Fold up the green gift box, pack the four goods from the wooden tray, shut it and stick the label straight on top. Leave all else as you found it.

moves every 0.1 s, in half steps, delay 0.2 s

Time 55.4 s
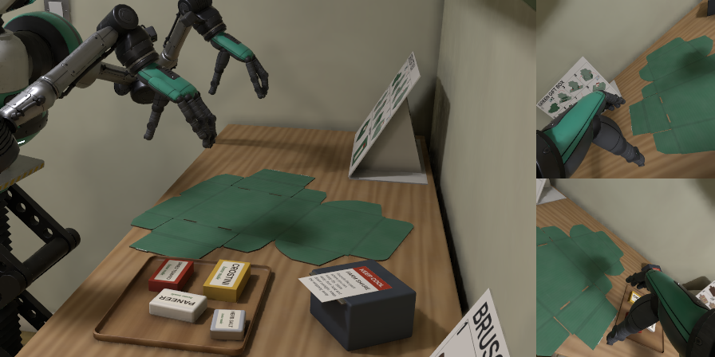C518 R462577554500600500597500478096t515488623i521606624m504606625r487607622l472604602e396563492 L484574646500600500403500522096t515512623i521394624m504394625r487393622l472396602e422581703

hold
R500502500 L500502500
Re494494500 Le490494503
Re487486499 Le483484507
Re483476498 Le477476508
Re483478498 Le477476508
R498500501e485478498 L498500501e479478508
R500500500e489484499 L500500500e485482506
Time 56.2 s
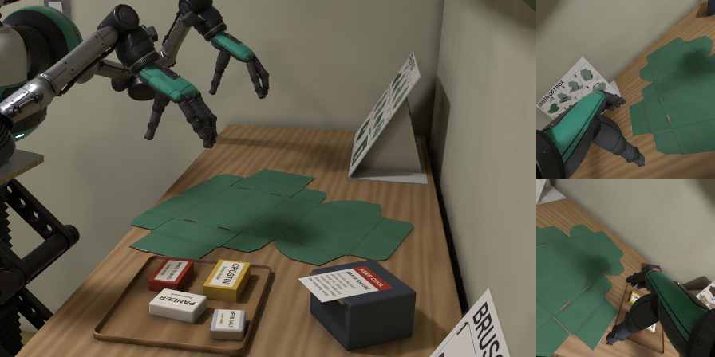C518 R462577554500600500598501478096t515488623i521606624m504606625r487607622l472604602e394560491 L484574645500600500403500522096t515512623i521394624m504394625r487393622l472396602e420578704

Re494492500 L500500500e492490502
hold
hold
hold
hold
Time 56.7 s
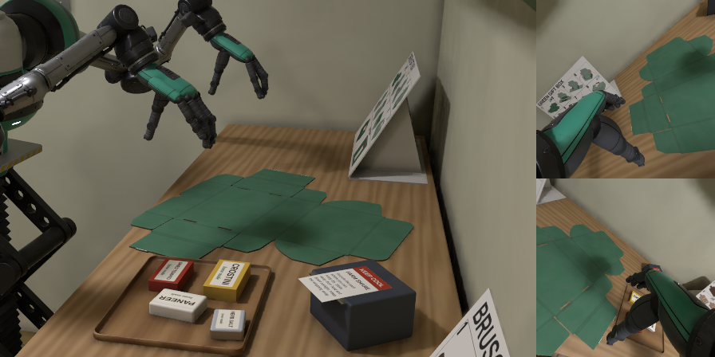C518 R462577554499600500597501478096t515488623i521606624m504606625r487607622l472604602e392557491 L484574646500600500403500522096t515512623i521394624m504394625r487393622l472396602e416574705

hold
B501502501
B504511503
B509525507
B515539511
B519549514
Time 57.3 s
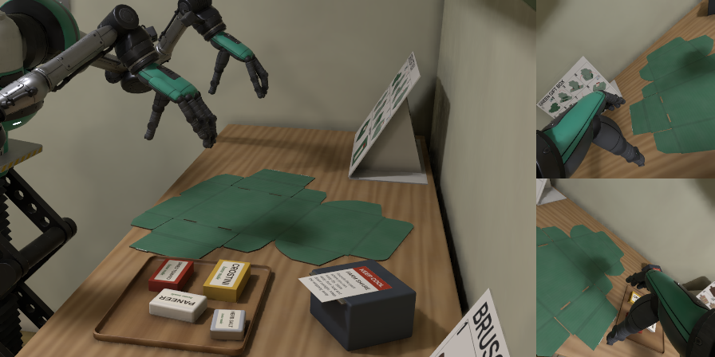C518 R462577554500600501598500478096t515488623i521606624m504606625r487607622l472604602e393557493 L484574646500600500402500522096t515512623i521394624m504394625r487393622l472396602e417574706

B521554516
B520552515
B517543513
B511530508
hold
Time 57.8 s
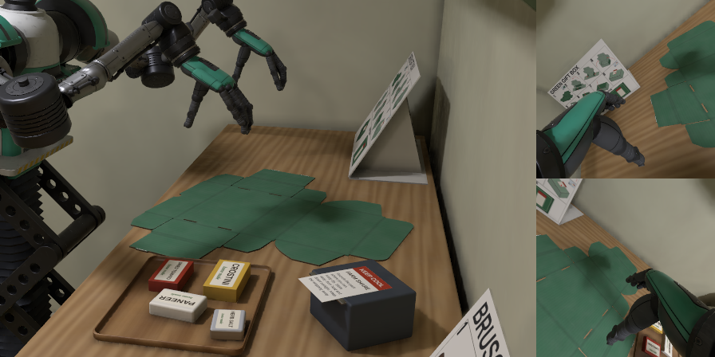C518 R479577582499600500598501483096t515488623i521606624m504606625r487607622l472604602e412557516 L497574675500600500402500517096t515512623i521394624m504394625r487393622l472396602e426574730

hold
hold
hold
hold
hold
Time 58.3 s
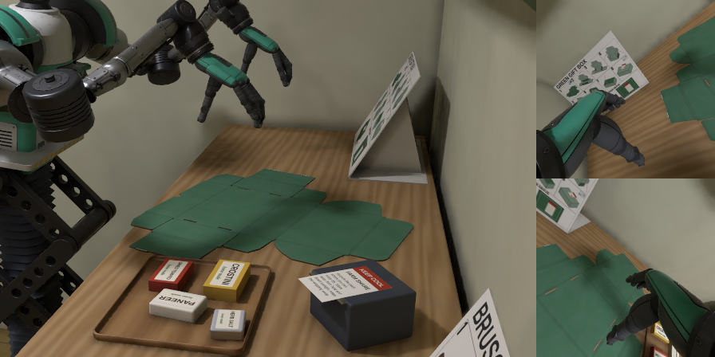C518 R483577590500600500599500484096t515488623i521606624m504606625r487607622l472604602e418557523 L499573682500600500401500516096t515512623i521394624m504394625r487393622l472396602e428574738

hold
hold
hold
hold
hold
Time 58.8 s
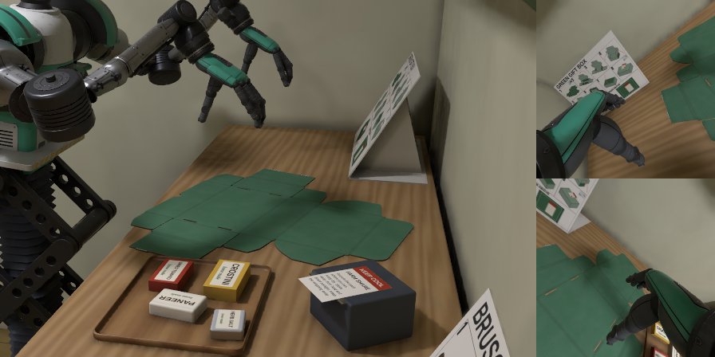C518 R483577590499600500599501484096t515488623i521606624m504606625r487607622l472604602e418557523 L500574683500600500401500516096t515512623i521394624m504394625r487393622l472396602e428574738

Lm500501500
Li498500500m500515500r500508501l500501501
Li496500500m500547485r500538496l502520507
Li495500500m501555465r502563471l505552498
Lm502541453r502553450l507562471
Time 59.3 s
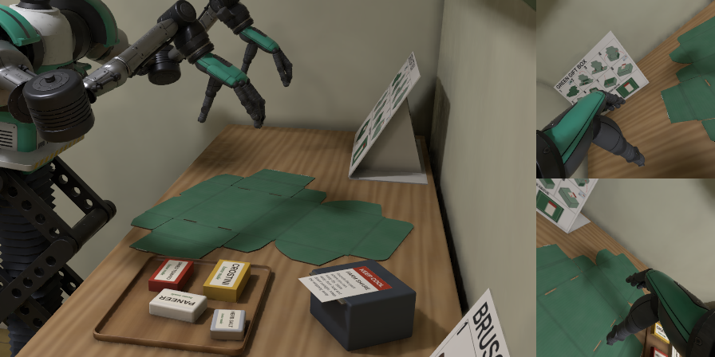C518 R483577590500600500599501484096t515488623i521606624m504606625r487607622l472604602e418557523 L500574683500600500401500516096t515512623i521394624m504398625r487395622l472396602e428574738

Li498500500m502517465r502526452l505541452
Lm501505483r501505473l502514462
Ll500500483
hold
Rm500499500 Lm500500499r500499499l500499498
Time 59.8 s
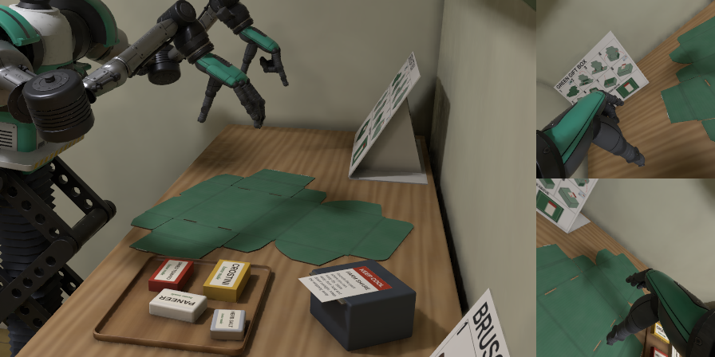C518 R483577590500600500599501484096t515488623i521606624m504606625r487607622l472604602e418557523 L500574683500600500401500516072t515512623i516395624m506456576r490460569l478462565e428574738

Ri498500500m500485500r500492501l500499501 Lr500499499l501499499
Ri496500500m500453485r500462496l502480507
Ri495500500m501445465r502437471l505448498
Rm502459453r502447450l507438471 Ll500500499
Ri498500500m502483464r502474452l505459452
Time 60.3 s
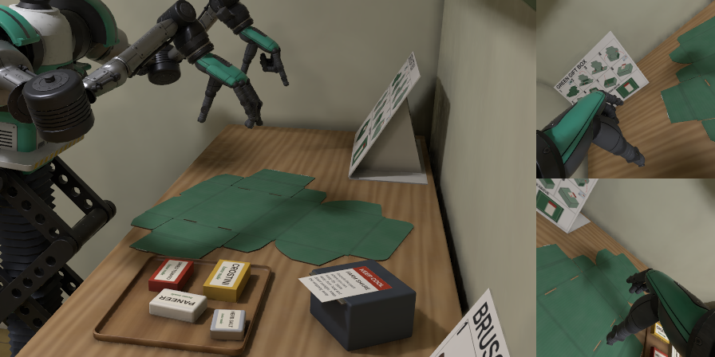C518 R483577590500600500599501484086t515488623i518605624m504572618r487580621l473592608e418557523 L500574683500600500401500516072t515512623i515394624m506456574r490460566l479461560e428574738

Rm501495483r501496473l502486462
Rl500500483
Rm500499499
Rr500500499l500501498
R497504505504500501500r500500499l501501499
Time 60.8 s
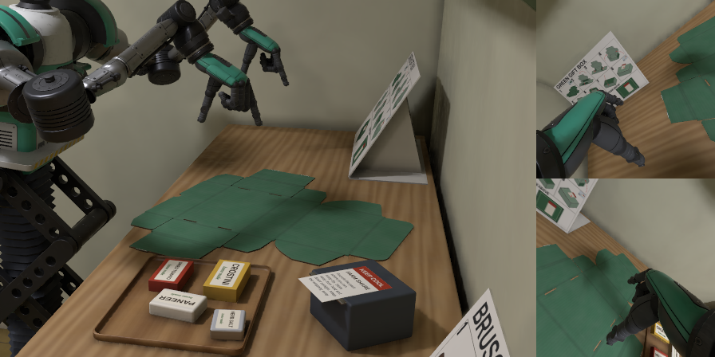C518 R483577590500600500599501484072t515488623i515605624m506544575r490540567l478538561e418557523 L500574683500600500401500516072t515512623i515394624m506456574r490460566l479461560e428574738

R494510514510500506500l501501499
R490516524519500509500
R484522533527502513500e495512497
R479528543536504517500e491516496
R471530554544506523500e491520496
R468526563554508529500e489526499
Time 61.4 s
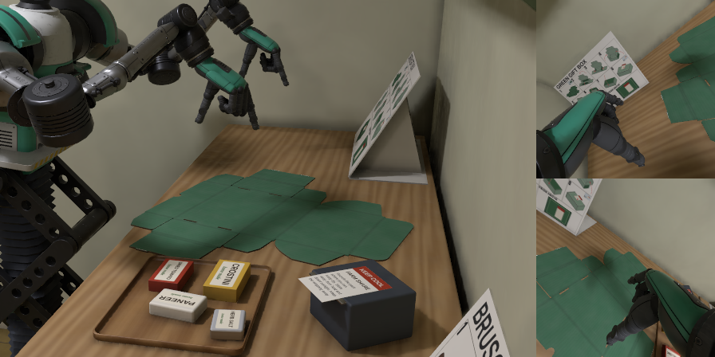C518 R481580595494599512598508484072t515488623i515606624m506543575r490540566l479539560e417559523 L500574683500600500401500516072t515512623i515394624m506456574r490460566l479461560e428574738

R461522569560512535500e486532495
R456510574567516540500e482534497
R453502577572522549500e478536496
R453484577578526557500e476538496
R457468570583530566500e474538495
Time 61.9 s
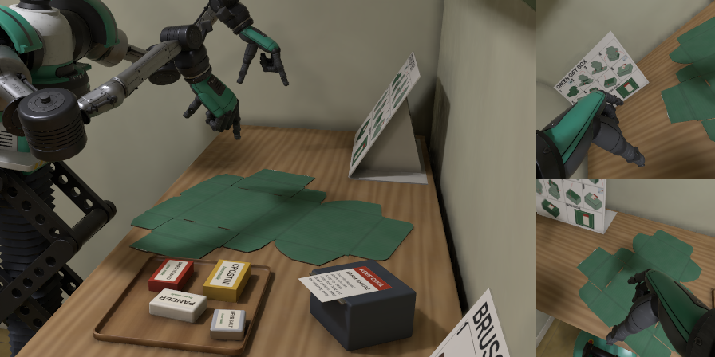C518 R473585610475583550592536486072t515488623i515606624m506543575r490540566l479539560e414566522 L500574683500600500401500516072t515512623i515394624m506456574r490460566l479461560e428575738

R465450562584532572500e469542494
R476430548585534580500e467538495
R490416530586536586500e463536496
R505410509588536594500e461536494
R522410488587534598500e459536495
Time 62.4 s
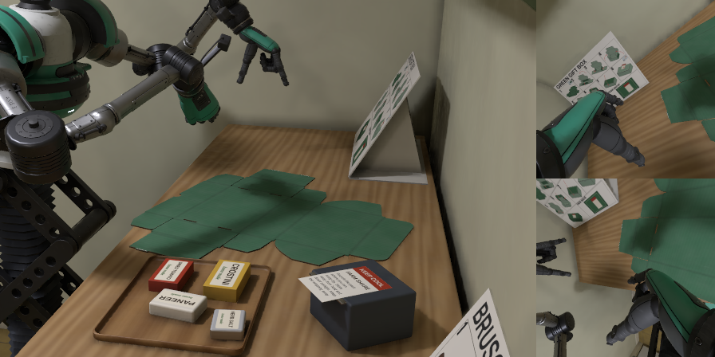C518 R462573630468506594551585512072t515488623i515606624m506543575r490540566l479539560e408575521 L500574683500600500401500516072t515512623i515394624m506456574r490460566l479461560e428574738

R540418466587534605500e459534495
R558432447587532611500e457532495
R571456428588530615500e455530496
R578480414586528617500e454528498
R582506405586526617500e454526500
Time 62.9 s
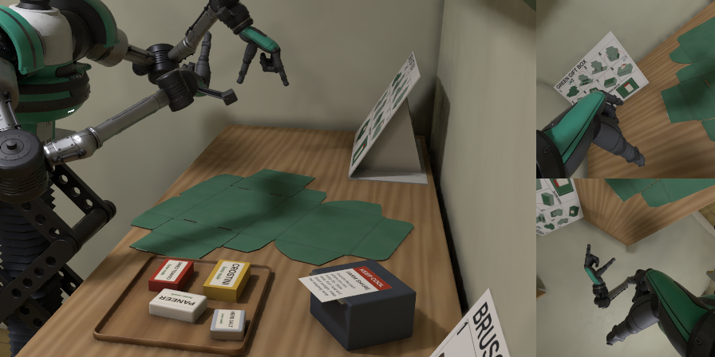C518 R471550625526436572487572568072t515488623i515606624m506543575r490540566l479539560e398583519 L500574683500600500401500516072t515512623i515394624m506456574r490460566l479461560e428575738

R579526401588526617500e457524502
R570544402588526615500
R557562407585524613500
R540578412582524610500
R519590420575526606500e463518502
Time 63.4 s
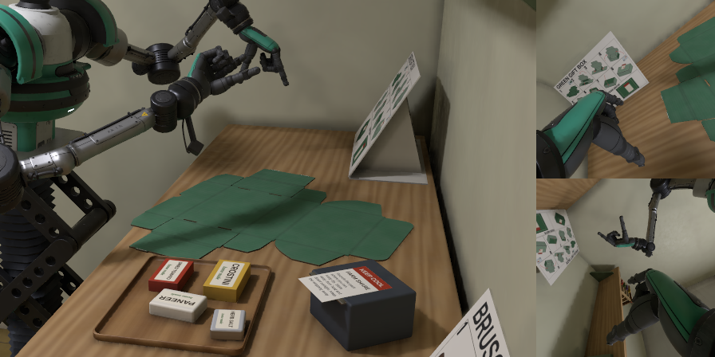C518 R493553601593469518476482595072t515488623i515606624m506543575r490540566l479539560e388588519 L499574683500600500401500516072t515512623i515394624m506456574r490460566l479461560e428574738

R496592426564530596500e461518502
R476590434551530587500e461512501
R463582440538530577500e462504496
R452576445530530571500e463500496
R447568450526530563500e468500496
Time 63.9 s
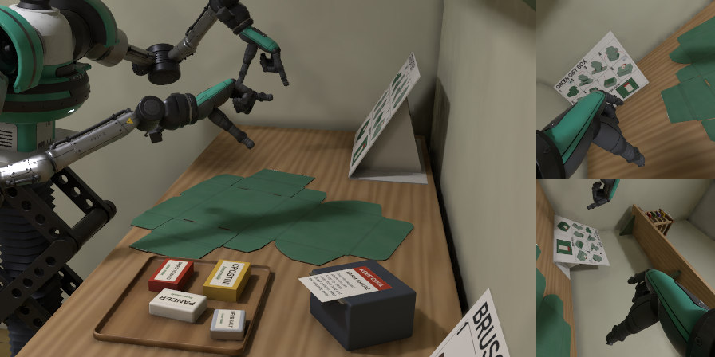C518 R497577580587550502536434566072t515488623i515606624m506543575r490540566l479539560e379591518 L500574683500600500401500516072t515512623i515394624m506456574r490460566l479461560e428574738

R442558456522528558500e470498496
R440552463517526553500e474496495
R440544469513524548500e478494494
R443536474511522540500e480494495
R449530479510518535500e484494496
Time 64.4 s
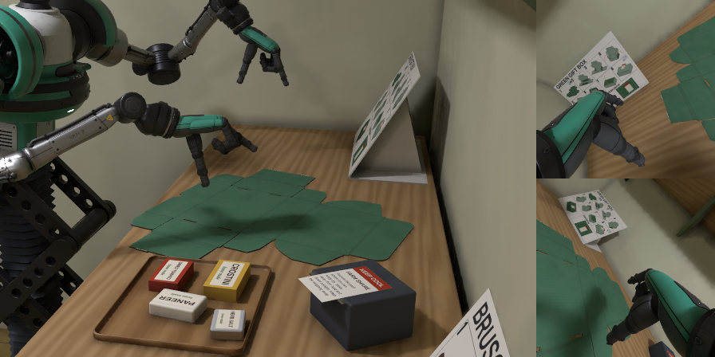C518 R483596569549587502580454539072t515488623i515606624m506543575r490540566l479539560e370590517 L500574683500600500401500516072t515512623i515394624m506456574r490460566l479461560e428574738

R454522484506516529500e489494497
R461518486505514526500e493494498
R471512492503510520500e495496497
R481508493501506512500e498498499
hold
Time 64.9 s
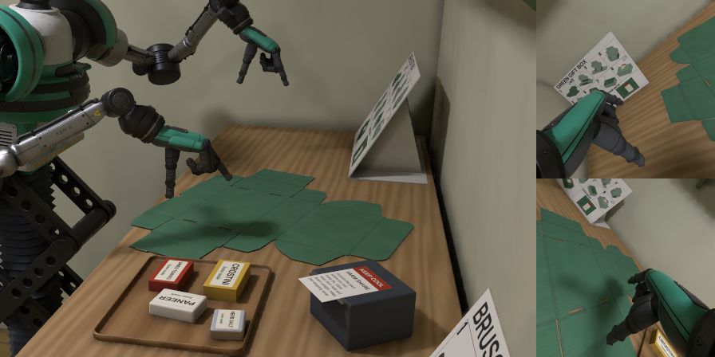C518 R469603564523597503595477523072t515488623i515606624m506543575r490540566l479539560e366589516 L500574683500600500401500516072t515512623i515394624m506456574r490460566l479461560e428574738

hold
R500498500
hold
hold
R473512507501500502500 L522518467499508498500
R447526513 L544538434498514494500
